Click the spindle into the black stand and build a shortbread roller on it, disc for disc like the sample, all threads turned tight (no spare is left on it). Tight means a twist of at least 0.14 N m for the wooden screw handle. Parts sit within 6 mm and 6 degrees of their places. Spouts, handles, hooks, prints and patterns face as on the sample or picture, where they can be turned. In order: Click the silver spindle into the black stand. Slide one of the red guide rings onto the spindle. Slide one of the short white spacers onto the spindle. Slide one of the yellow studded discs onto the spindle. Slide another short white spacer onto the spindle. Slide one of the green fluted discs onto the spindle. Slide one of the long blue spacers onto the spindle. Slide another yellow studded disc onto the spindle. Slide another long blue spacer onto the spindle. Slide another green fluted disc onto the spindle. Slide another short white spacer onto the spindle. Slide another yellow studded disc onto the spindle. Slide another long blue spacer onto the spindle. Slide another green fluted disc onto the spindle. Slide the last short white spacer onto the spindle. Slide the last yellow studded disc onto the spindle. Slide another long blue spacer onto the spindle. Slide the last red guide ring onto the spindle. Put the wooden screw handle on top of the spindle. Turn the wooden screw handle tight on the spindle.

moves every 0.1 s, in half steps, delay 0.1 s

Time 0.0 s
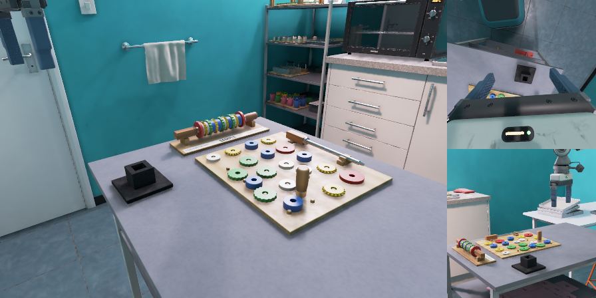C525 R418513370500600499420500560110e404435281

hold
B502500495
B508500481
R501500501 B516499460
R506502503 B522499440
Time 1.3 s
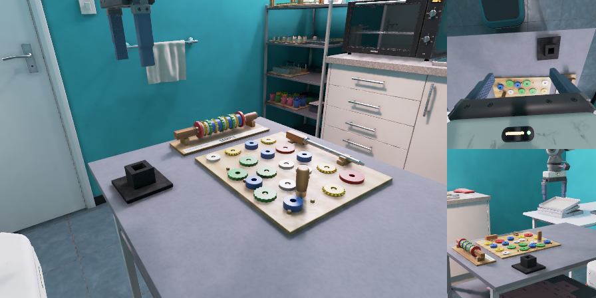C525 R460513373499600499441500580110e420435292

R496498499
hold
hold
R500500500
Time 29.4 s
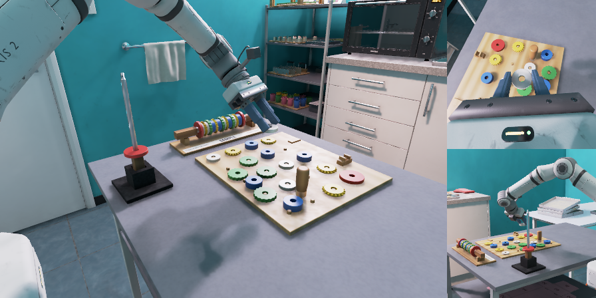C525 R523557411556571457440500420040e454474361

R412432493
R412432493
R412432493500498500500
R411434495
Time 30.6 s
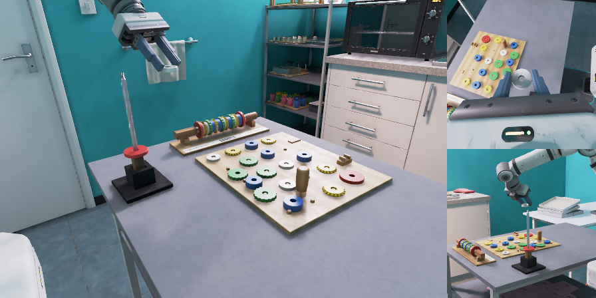C525 R466519407558571459442501418040e424450342

R401498494
R423504496
R452504497
R477502498
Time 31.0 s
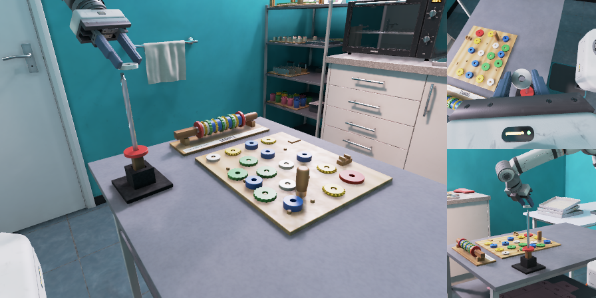C525 R447518405558570459443500418040e417449340

R493502499
hold
hold
R503506500
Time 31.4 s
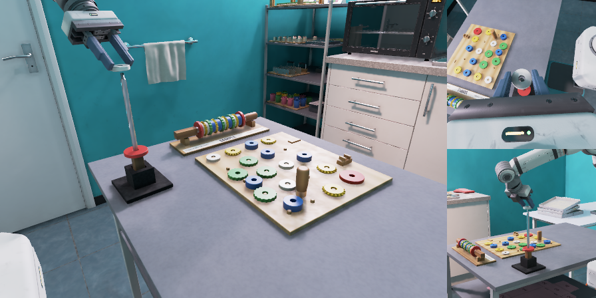C525 R444518405558571459442500418040e416449340

R504516498
R504524498
R503528500
R500534500
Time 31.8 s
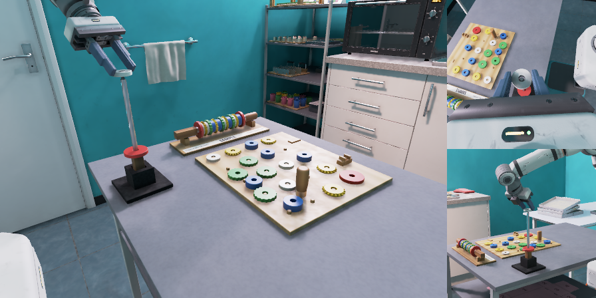C525 R444522404558571459442500418040e416449341

R499542501
R500560500
R500578500
R500590500
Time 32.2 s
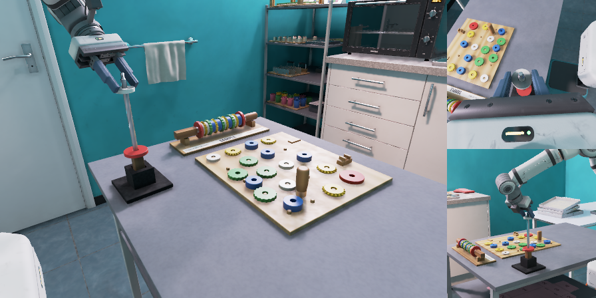C525 R444532405558571459442500418040e416451344

R499592501
R500592500
R500590500
R500584500
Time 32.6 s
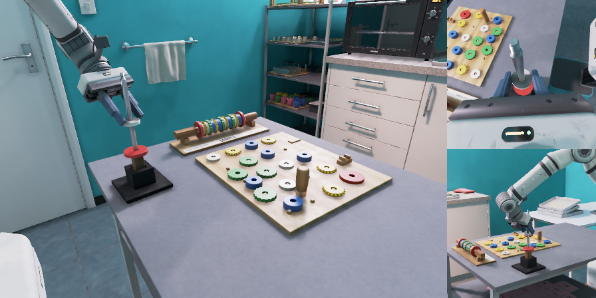C525 R444552405558570459442500418040e415456351

R499572501
R500552500
R500532500501498501510
R500514500501500501509
